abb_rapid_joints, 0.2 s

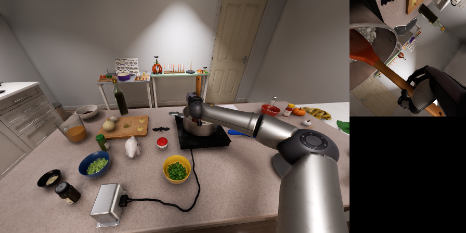R joints 120 39 61 90 -152 -52 9, 697 -194 1180, 67 -72 -18, 73 68 -1, 7, tips 13 25 91, 16 52 91, 5 38 53, -8 37 47. Torso joints 775. Base. Head -6 35. Camera 139 -10 1465, 81 -8 -58, -10 -100 0
MoveAbsJ [120.4,38.9,61.1,89.8,-152.2,-52.2,9.5], vmax, fine, tool0;
g_MoveTo 7.1;
Set_thumb [13.5,25.0,90.6];
Set_index [15.5,51.6,91.4];
Set_middle [5.1,37.8,52.8];
Set_ring [-8.3,36.6,47.1];
Set_torso [775.4];
Set_base [0.0,0.0,0.0];
Set_head [-5.7,35.4];

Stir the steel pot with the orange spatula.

MoveAbsJ [122.5,44.5,59.8,94.8,-153.1,-51.8,8.9], vmax, fine, tool0;
g_MoveTo 0.0;
Set_thumb [16.8,47.4,77.4];
Set_index [20.1,28.9,73.5];
Set_middle [5.1,37.9,52.8];
Set_ring [-8.3,36.7,47.1];
Set_base [-0.2,-0.1,0.0];
